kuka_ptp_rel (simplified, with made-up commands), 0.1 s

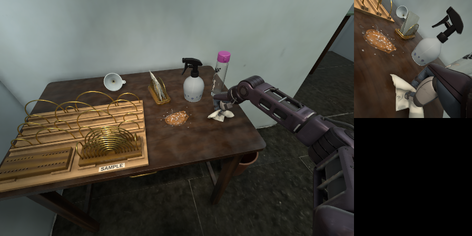R joints 59 54 -59 80 71 -55 1, 591 -287 763, 0 0 -100, 94 34 0, 0, tips 13 25 104, 17 37 104, 3 37 105, -11 38 103, -23 40 92. Torso joints 523. Base. Head -12 46. Camera 130 -19 1245, 68 -14 -72, -20 -98 0

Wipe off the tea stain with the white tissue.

PTP_REL {A1 1.42, A2 -1.28, A3 -0.42, A4 1.80, A5 -1.64, A6 -2.81, A7 3.26}
